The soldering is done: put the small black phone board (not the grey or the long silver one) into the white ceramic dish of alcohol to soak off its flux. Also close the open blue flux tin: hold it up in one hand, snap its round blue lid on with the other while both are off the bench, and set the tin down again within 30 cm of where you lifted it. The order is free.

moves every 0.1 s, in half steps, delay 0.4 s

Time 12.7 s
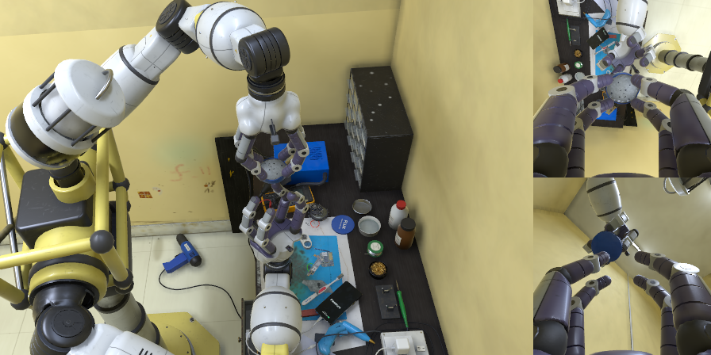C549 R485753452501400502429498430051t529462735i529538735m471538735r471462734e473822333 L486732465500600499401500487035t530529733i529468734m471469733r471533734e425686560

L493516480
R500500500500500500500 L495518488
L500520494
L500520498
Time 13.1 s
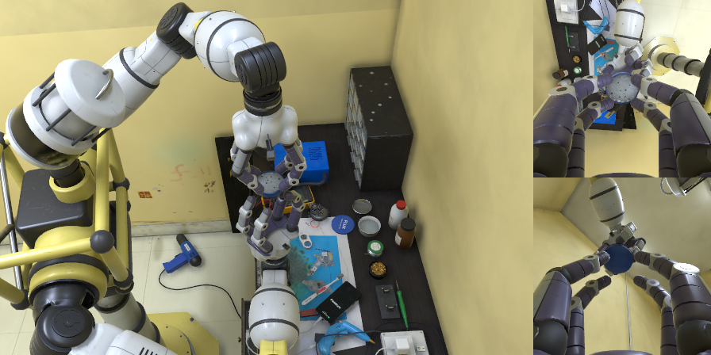C549 R484753453500400500429500430051t529462735i529538735m471538735r471462734e473823336 L484735456500600499401500488035t530529733i529468734m471469733r471533734e427686554

L500514500
L500508500
hold
hold
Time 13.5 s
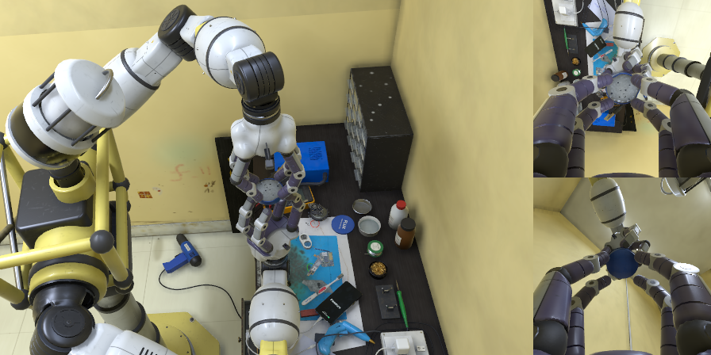C549 R484753452500400500429500430051t529462735i529538735m471538735r471462734e473823336 L483738453501600499401500488035t530529733i529468734m471469733r471533734e428688553

Rt500512500i500488500m500488500r500512500
Rt500504499i500496499m500496499r500504499 L500500500
Rt500504498i500494498m500495498r500505498 L500502500
R500498500m500498498
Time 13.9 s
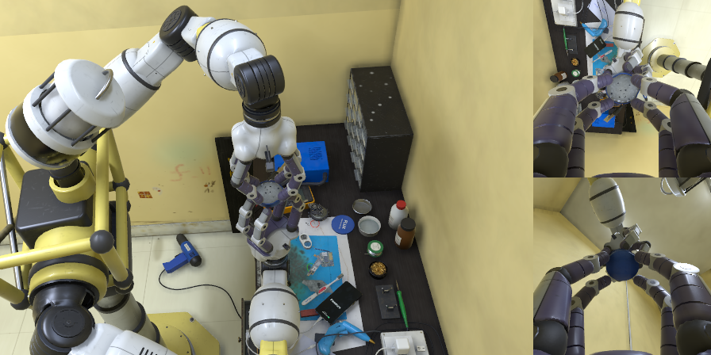C549 R484753452500400500429500430051t529462735i529538735m471538735r471462734e473823336 L483740453500600498401500488035t530529733i529468734m471469733r471533734e428689554

Rt500502499i500495498m500497499r500503499
Rt500503499i500494498m500496499r500504499
Rt500503499i500493498m500495499r500505499
Rt500504499i500492498m500494498r500506498
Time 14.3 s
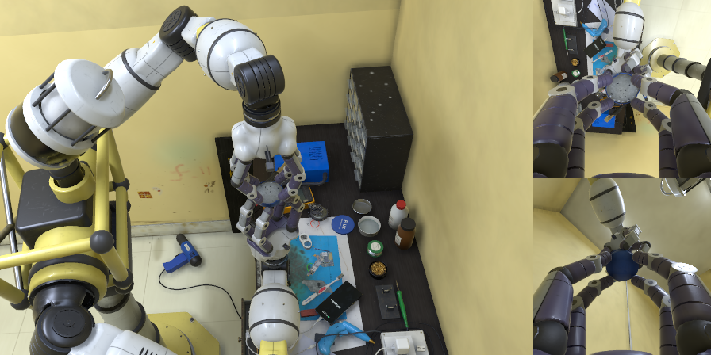C549 R483753452500400500429500430042t530467734i529534734m471532733r471468733e473823336 L483740453500600498401500488035t530529733i529468734m471469733r471533734e428689554

Rt500504499i500491497m500493498r500507498
Rt500504499i500490497m500492498r500508498 Lt500496498i500510496m500508497r500488496
Rt500504499i500488497m500491497r500510497 Lt500504500i500501499m500499500r500498499
Rt500504499i500487496m500490497r500511497 Lt499513501i500490500m500489501r500509500
Rm500489497 Lt499516502i500486501m500485502r500513501
Rr500512496 Li500487501r500513501
Li500494501
Lr500502500
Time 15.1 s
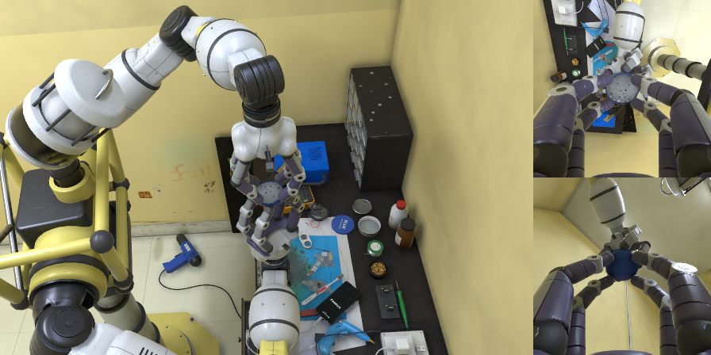C549 R483753452500400500429500430037t530471732i529534734m471532733r471468733e473823336 L483740453501600498401500488036t530529733i529468734m471469733r471533734e428689554

hold
L500494500
L500482502e492488494
L513470515e490486495
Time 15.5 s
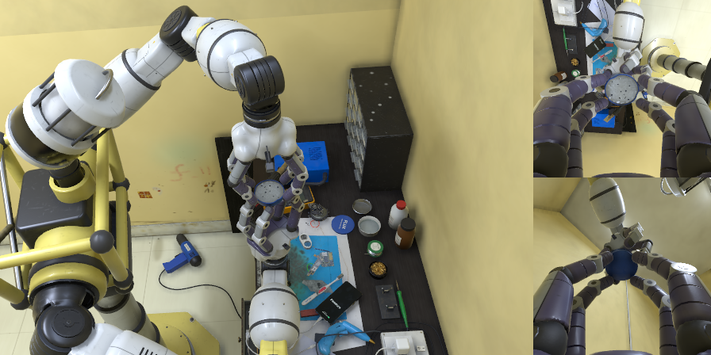C549 R483753453500400500429500430038t530470733i529533733m471530733r471467734e473823336 L483740453500600498401500488065t529545735i529454735m471454735r471546734e428689554

L534466534
L557476556
L574490573
L575512577500498500500
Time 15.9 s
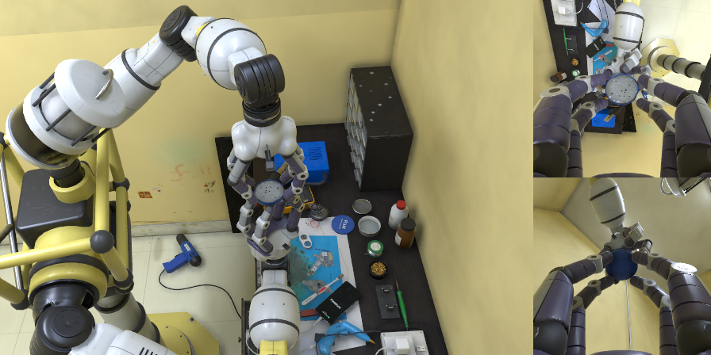C549 R484753453500400500429500430038t530469733i529533734m471530733r471468733e473823336 L483739453500600498401500488065t529545735i529454735m471454735r471546734e428688553

L573534577502494498500e512524533
L566558568502492498500e514528537
L560574562502490498500e516534539
L553584555502490498500e515538541
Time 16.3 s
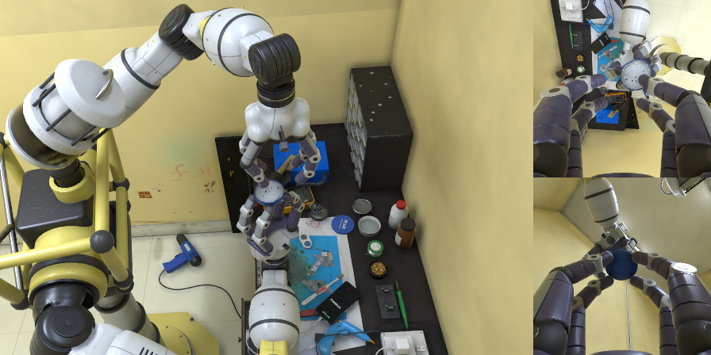C549 R483753453500400500429500430038t530469733i529533734m471530733r471468733e473823336 L493733463500600498401500488065t529545735i529454735m471454735r471546734e428689555

L551592551502488498500e515542541
L545590547500486498500e516542539
L543594545500486498500e514542537
L541596543500484498500
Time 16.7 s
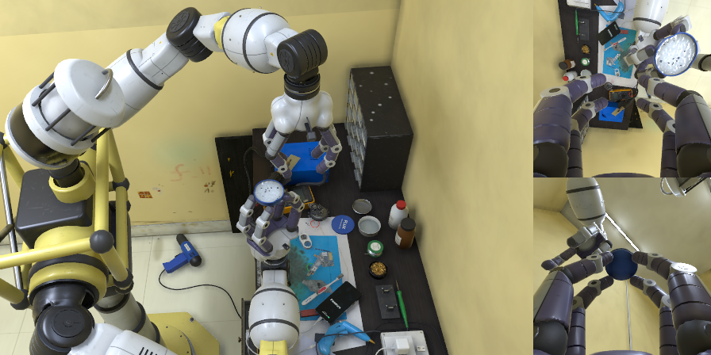C549 R483753453500400500429500430038t530469733i529533734m471530733r471468733e473823336 L509746479499600498402499482065t529545735i529454735m471454735r471546734e432698564

L541598543502484498500
L540596541502482498500
L538598538500482498500
L536598538500482498500
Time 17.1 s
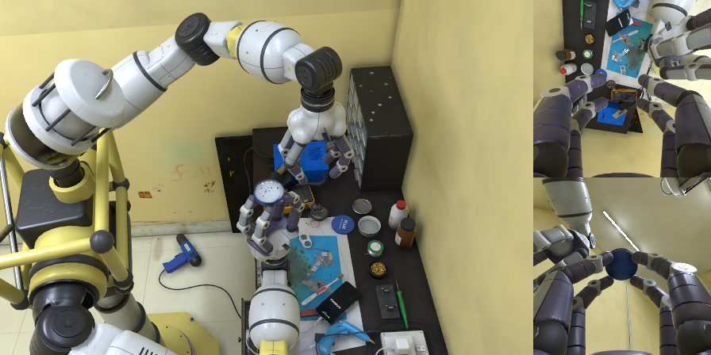C549 R483753453500400500429500430038t530469733i529533734m471530733r471468733e473823336 L517763488499600498403499474065t529545735i529454735m471454735r471546734e435704570

L536602538500480498500e510544525
L536602536500480498500e511542519
L536602536500478498500e511544517
L536602538500478498500
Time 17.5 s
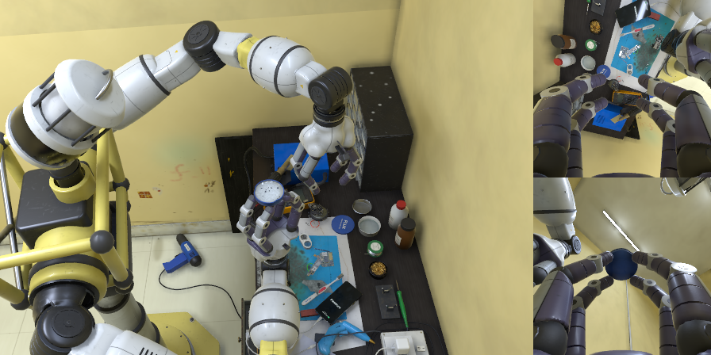C549 R484753453500400500429500430038t530469733i529533734m471530733r471468733e473823336 L525783496500600499407499462065t529545735i529454735m471454735r471546734e438714575

L536600536500480498500
L534598534500480498500
L536600536500480498500
L534604534502480496500
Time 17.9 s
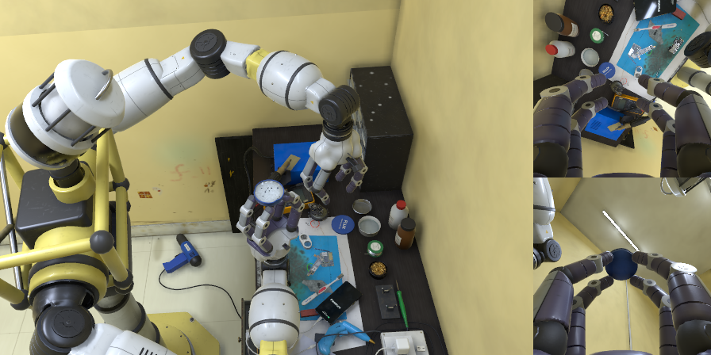C549 R483753453500400500429500430038t530469733i529533734m471530733r471468733e473823336 L533807505499600499415499447065t529545735i529454735m471454735r471546734e442727579

L530608530502480496500
L521602521500482496500e508544504
L513594513500484498500
L508578506500488496500
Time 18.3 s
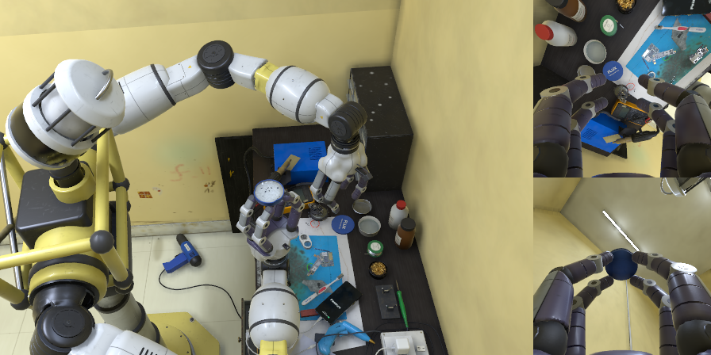C549 R483753453500400500429500430038t530469733i529533734m471530733r471468733e473823336 L540825512499600499422498437065t529545735i529454735m471454735r471546734e444735579

L502554500500492496500
L500528500
L500510500500498498500
hold
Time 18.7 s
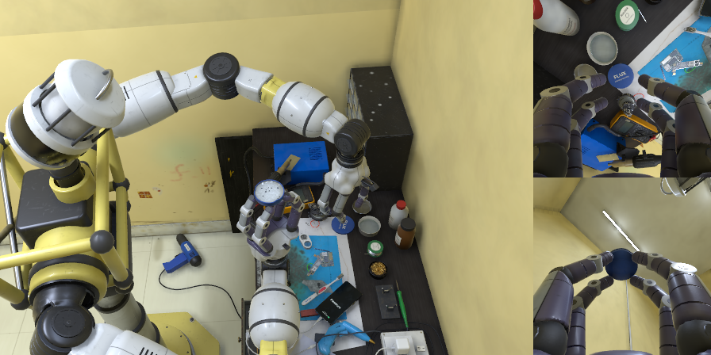C549 R483753453500400500429500430038t530469733i529533734m471530733r471468733e473823336 L544848517498600500432499426065t529545735i529454735m471454735r471546734e446748579

hold
hold
L500508498500500498500
L498518498500500496500
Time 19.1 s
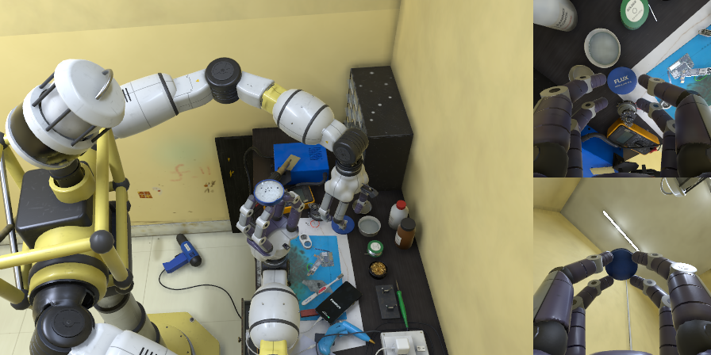C549 R483753453500400500429500430038t530469733i529533734m471530733r471468733e473823336 L545854517500600500435500424065t529545735i529454735m471454735r471546734e446750579

L498534500498500494500
L498540502498500494500
L500540502498500496500
L500534498
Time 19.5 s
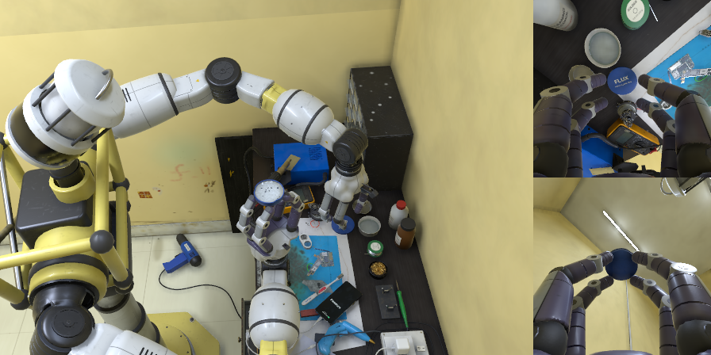C549 R483753453500400500429500430038t530469733i529533734m471530733r471468733e473823336 L545855517501600500435501424065t529545735i529454735m471454735r471546734e446750580

L502528500
L500524500
hold
hold
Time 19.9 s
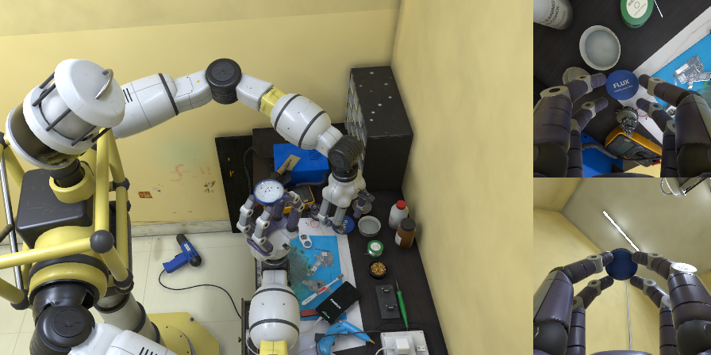C549 R483753453500400500429500430038t530469733i529533734m471530733r471468733e473823336 L545862517504600500435502424065t529545735i529454735m471454735r471546734e446753582

hold
Lt500488500i500512500m500512500r500489501
hold
L502502500t500494500i500511500m500512500r500488500
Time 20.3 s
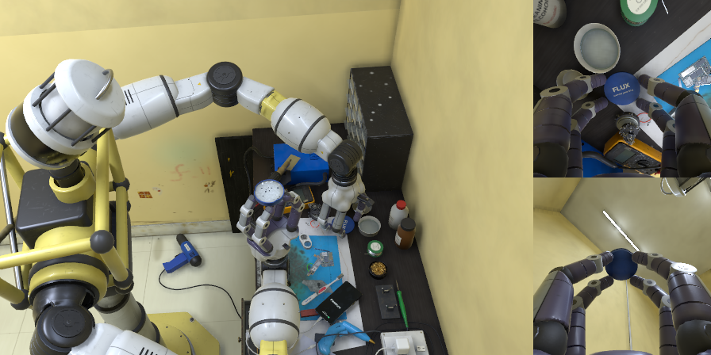C549 R483753453500400500429500430038t530469733i529533734m471530733r471468733e473823336 L545866517504600499435502424065t529545735i529454735m471454735r471545734e446756582

Lt500499499i500503499m500501499r500498499
Lt500496498i500507497m500507497r500492497
Lt500491497i500513495m500513495r500485495
Lt500489497i500517495m500517495r500481495
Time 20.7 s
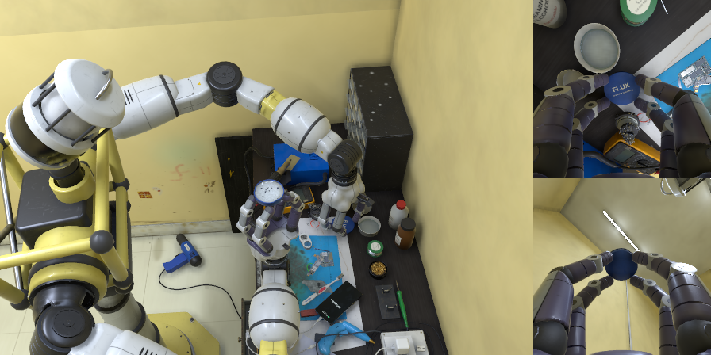C549 R483753453500400500429500430038t530469733i529533734m471530733r471468733e473823336 L545866517504600499435502424049t529536735i529461735m471462735r471540735e446756582

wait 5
L500498500
L500488500
L500472500
L500456500
L500452500
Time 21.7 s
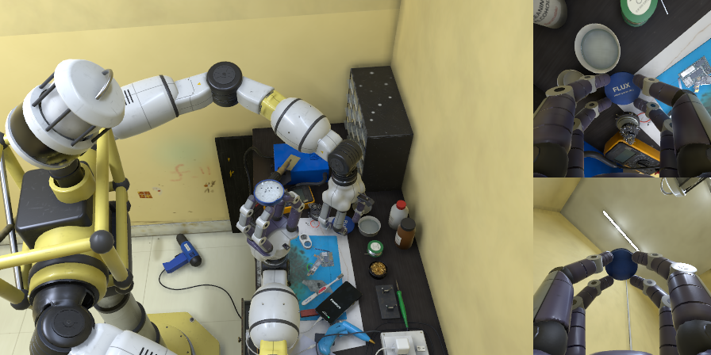C549 R483753453500400500429500430038t530469733i529533734m471530733r471468733e473823336 L545866517504600499435502424045t529534734i529463735m471463734r471540735e446756582

L500462500
L500474500
hold
hold
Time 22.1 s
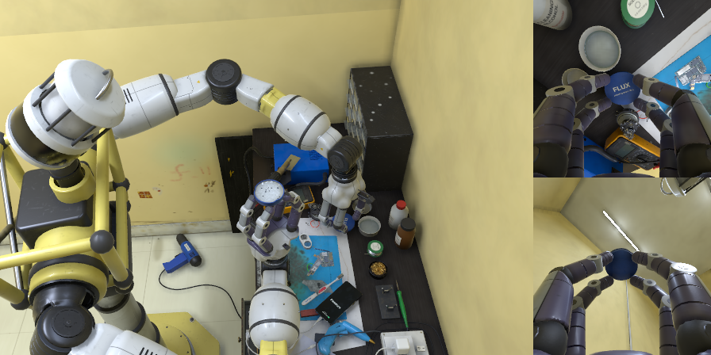C549 R483753453500400500429500430038t530469733i529533734m471530733r471468733e473823336 L545861517505600499435502424045t530534734i529463735m471463734r471540735e446753583

hold
hold
L500486500500502500500e498486500
L500468500500506500500
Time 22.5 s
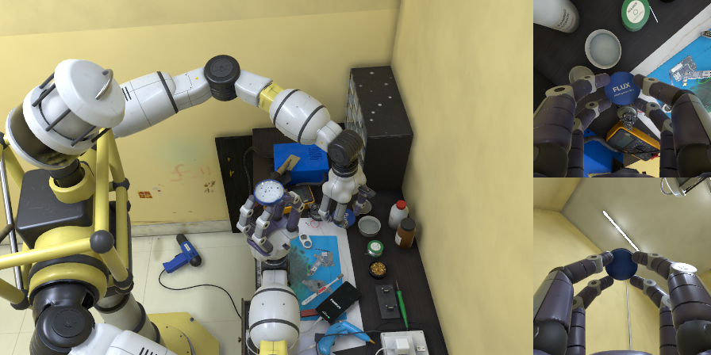C549 R483753453500400500429500430038t530469733i529533734m471530733r471468733e473823336 L545855517505600499435502424045t530534734i529463735m471463734r471540735e445750583

L498438496500510500500
L493416492500512500500
L485398485502514500500
L477392479502514502500
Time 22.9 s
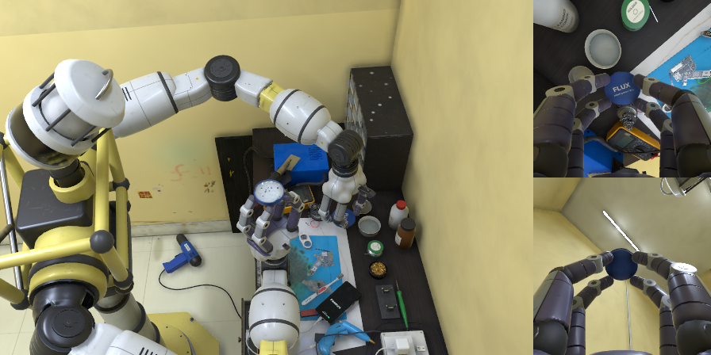C549 R484753453500400500429500430038t530469733i529533734m471530733r471468733e473823336 L545855517504600499434502424045t530534734i529463735m471463734r471540735e445750583

L470392470502514504500
L466392464500516504500e489440489
L462396462500516504500
L462392460502516502500
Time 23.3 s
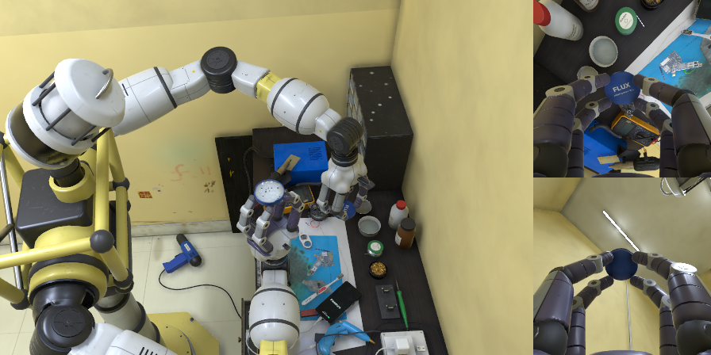C549 R483753453500400500429500430038t530469733i529533734m471530733r471468733e473823336 L543839515505600499428503430045t530534734i529463735m471463734r471540735e443741584

L464392462502516502500
L464396462502516504500
L464396462500514504500
L462394462500514504500e488446471
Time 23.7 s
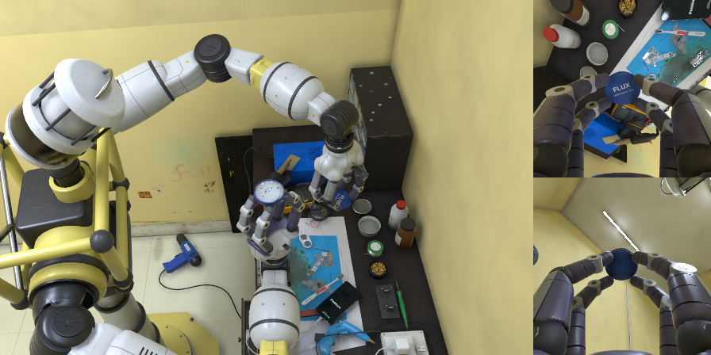C549 R483753453500400500429500430038t530469733i529533734m471530733r471468733e473823336 L537817508504600499421503439045t530534734i529463735m471463734r471540735e441729583

L462394462500516504500e486444469
L462394460502516504500
L462396460502516504500
L462396460502516504500
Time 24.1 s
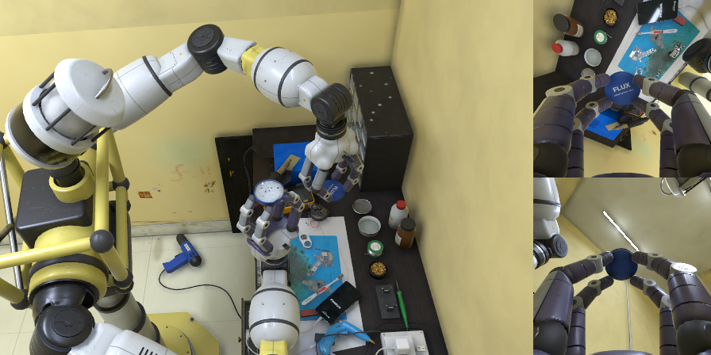C549 R484753453500400500429500430038t530469733i529533734m471530733r471468733e473823336 L529795501504600499415503448045t530534734i529463735m471463734r471540735e438719580

L460398459502516502500
L457400457502514502500
L453404451500516502500e483452457
L449408445500516504500
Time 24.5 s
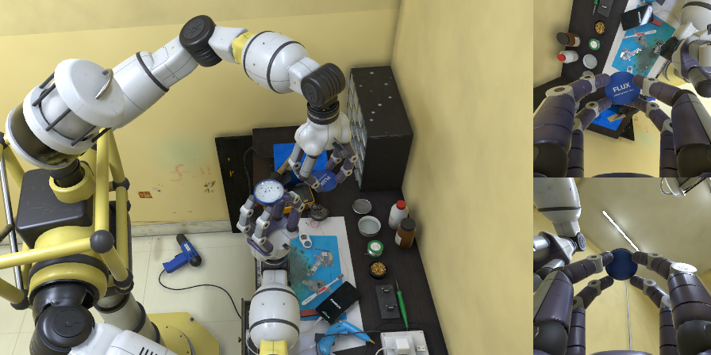C549 R484753453500400500429500430038t530469733i529533734m471530733r471468733e473823336 L520771492503600499409502459045t530534734i529463735m471463734r471540735e435706573

L444418440502518502500
L440424436502518502500
L434434432502518502500e481460451
L430440428500516504500e467444448
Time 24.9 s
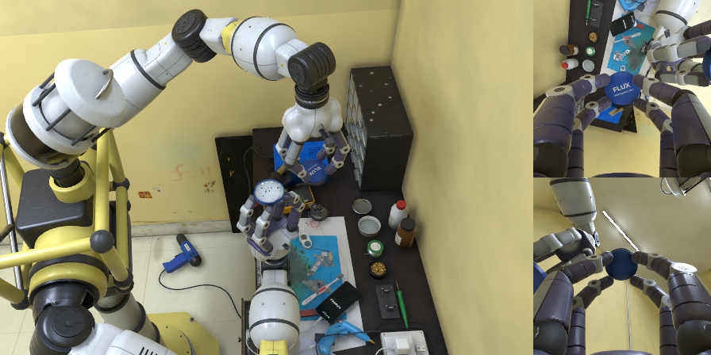C549 R484753453500400500429500430038t530469733i529533734m471530733r471468733e473823336 L513753484502600499405502469045t530534734i529463735m471463734r471540735e432698567

L427456423500512504500e467446454
L427472425500508502500e476464462
L442498440e489484479
L457516457
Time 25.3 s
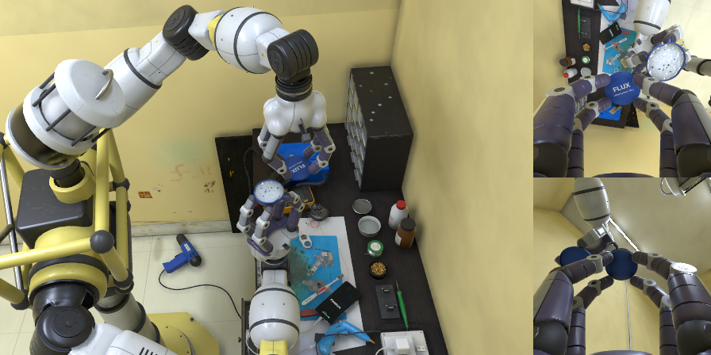C549 R483753453500400500429500430038t530469733i529533734m471530733r471468733e473823336 L500737471501600500402501481045t530534734i529463735m471463734r471540735e428690558

L479526479498502502500
L492528494
L500518500
hold
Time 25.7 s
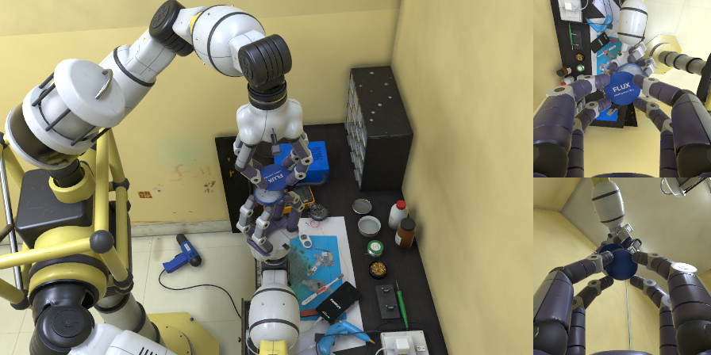C549 R483753453500400500429500430038t530469733i529533734m471530733r471468733e473823336 L486731456501600501401501488045t530534734i529463735m471463734r471540735e423681550

L500500500
hold
hold
hold
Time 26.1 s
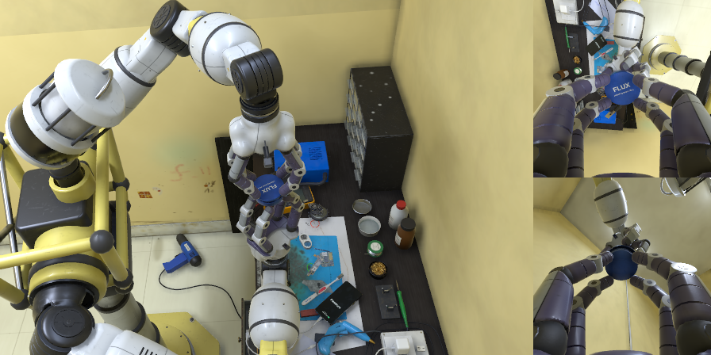C549 R484753453500400500429500430038t530469733i529533734m471530733r471468733e473823336 L483735453501600501401501489045t530534734i529463735m471463734r471540735e424682550

L502506500
L504514500
L504522500
L502524498
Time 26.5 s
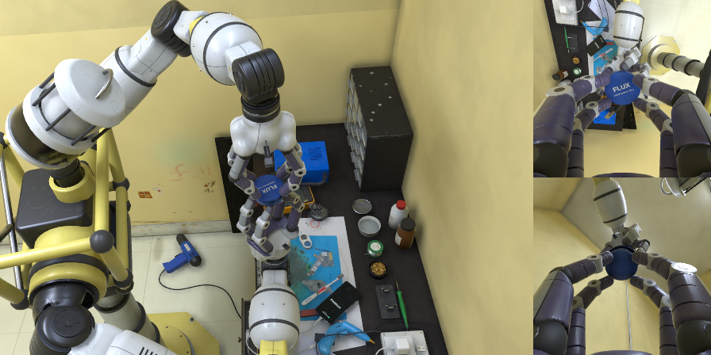C549 R484753453500400500429500430038t530469733i529533734m471530733r471468733e473823336 L483735453500600500401500489045t530534734i529463735m471463734r471540735e424683551

L500524498
L500526498
L502530500
L502530500
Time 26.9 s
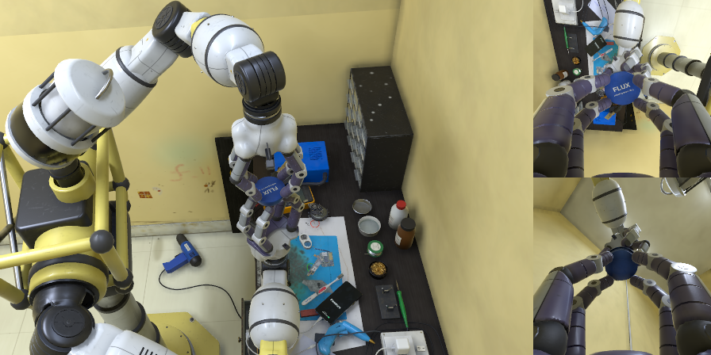C549 R484753453500400500429500430038t530469733i529533734m471530733r471468733e473823336 L484738453500600500401500488045t530534734i529463735m471463734r471540735e425684551

L500526498
L500520498
L500512498
L500504498
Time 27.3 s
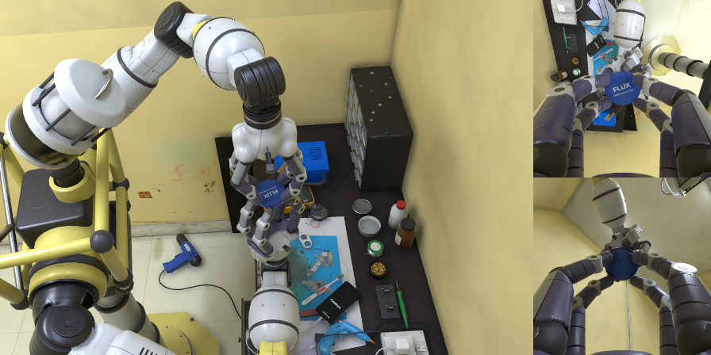C549 R484755453500400501429499430038t530469733i529533733m471530733r471468733e473824336 L484741453501600500401501488045t530534734i529463735m471463734r471540735e426685552

L500494498e496494496
L500488496e495492492
L500486496e495492492
L500486498
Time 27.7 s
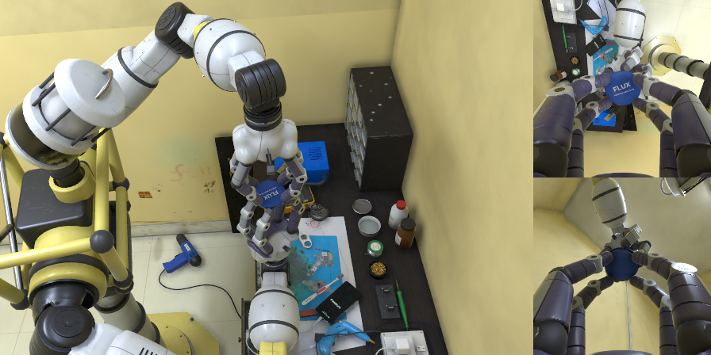C549 R484755452500400501429499430038t530469733i529533733m471530733r471467733e473824335 L484741454500600500401500488046t530535734i529463735m471464734r471539735e426685552

hold
L500494498
Rr500510497
hold
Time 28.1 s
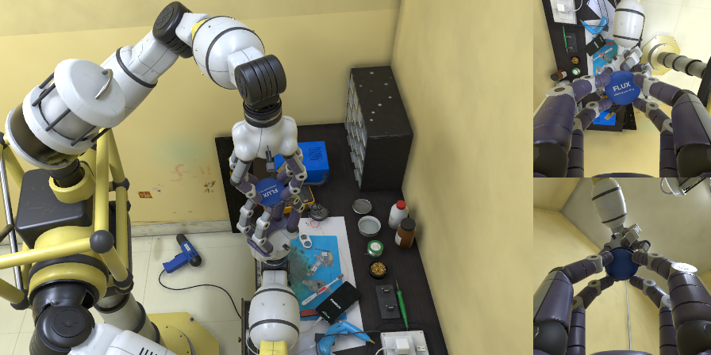C549 R484753452500400500429500430039t530469733i529533733m471529733r471468733e473823336 L484739453500600500401500488046t530535734i529463735m471464734r471538735e425684551

Rm500493497
Rt499503499i500492498m500497499r500506499 L502500498
Rt499497501i500499500m500504501r500498501
Rt499493502i500505501m500509502r500493502 L502490500
Rt500492501i500506501m500511502r500492501 L503478510
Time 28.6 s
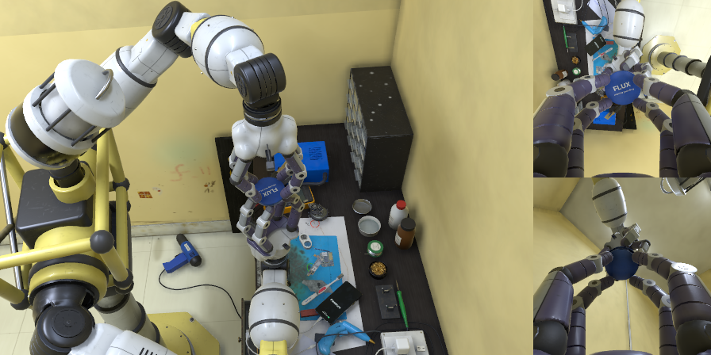C549 R484752452500400500429500430039t530469733i529533734m471529733r471469733e473823336 L484738453500600501401500488046t530535734i529463735m471465734r471539735e425683551

Rm500507501r500493501 L507470543
Rt500499500i500502500r500497500 L513476575
L520490601e489504577
Rr500501500 L521508612500498502500e489510587
L519532605500496502500e493520588
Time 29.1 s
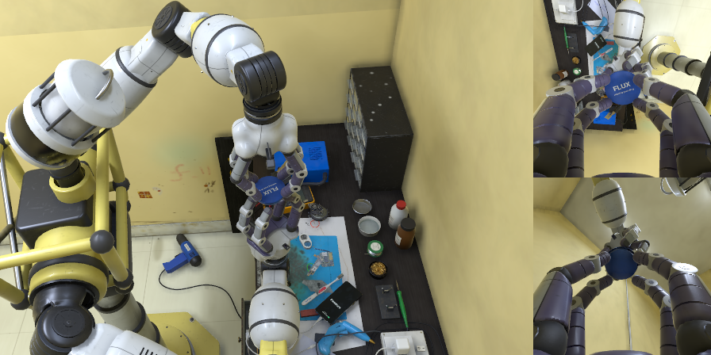C549 R483753452500400500429500430049t529463735i529537734m471536734r471463734e473823336 L484736454500600500401500489046t530535734i529463735m471464734r471538735e424683551

R500500498t500494500i500506500m500506500r500494500 L518556597500494502500e497530586
R501500490t500482500i500518500m500518500r500482500 L519578587502494502500e501538580
R503498476t500482500i500518500m500518500r500482500 L515586575502492502500e502538570
R505494448m500512500 L514594563502492502500e502540564
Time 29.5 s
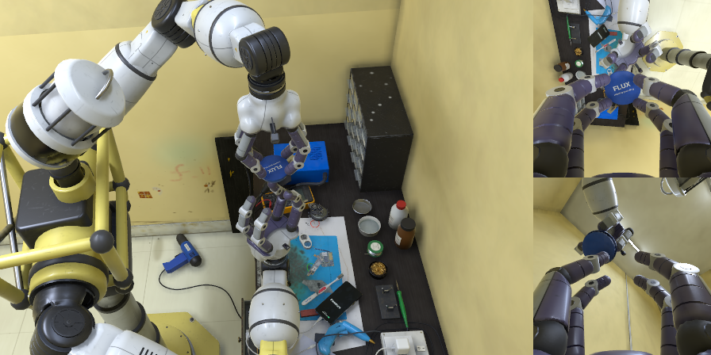C549 R483753453500400500429500429051t529461735i529539734m471539734r471461734e473823336 L487734472501600500401501488046t530535734i529463735m471464734r471538735e422684565

R509492424 L512600561502490500500e502544560
R510490406 L511604555502490500500e502544556
R510490398 L509604545500490500500e503544548
R511488394 L508606537500488502500e505544540
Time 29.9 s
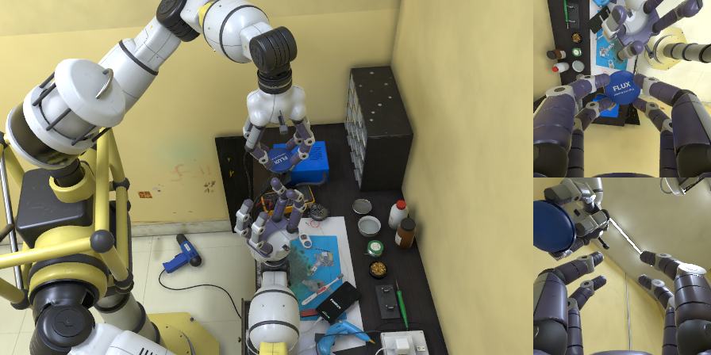C549 R484753451500400500429500429082t529446735i529553735m471553735r471447735e473823334 L491748491500600499401500484046t530535734i529463735m471464734r471538735e421691583

R511488394 L506612532500486502500e508546535
R510490404 L504612524500486500500e508544531
R507490414 L505612520500486500500e508544527
R506492436 L503614518500486500500e511544521
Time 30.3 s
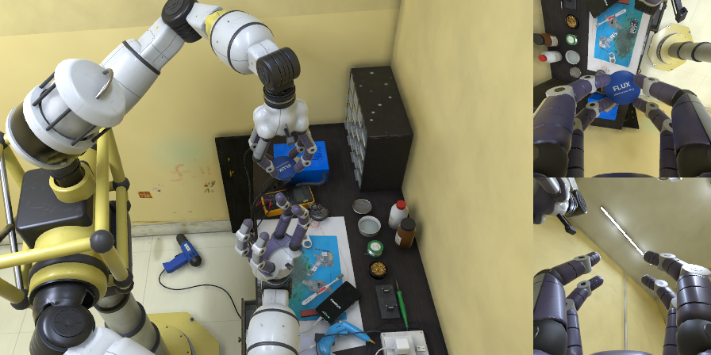C549 R486751433501400501429499429090t529442735i529557734m471557735r471442734e468818316 L493770502501600500403501477046t530535734i529463735m471464734r471538735e422700595

R506496460 L503618516500486500500e513546519
R503498484 L503618516500486500500e513548519
R500498496 L503616516498486500500e513550517
L503612516498486498500e511552517
